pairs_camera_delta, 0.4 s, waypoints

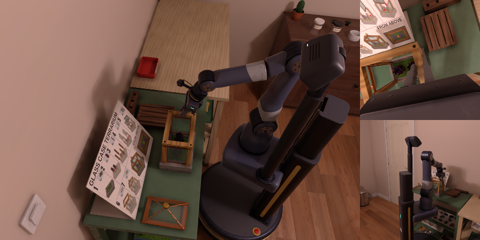R 11 -34 1245, -44 54 72, 12 -76 64, 19. Base. Camera 1143, 5 -64 -77

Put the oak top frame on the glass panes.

position x=-1 y=+6 z=+7 rotation rx=-0.1 ry=-0.1 rz=+0.0 grip=-19 | base forward=+0 left=+0 turn_left=+0.0
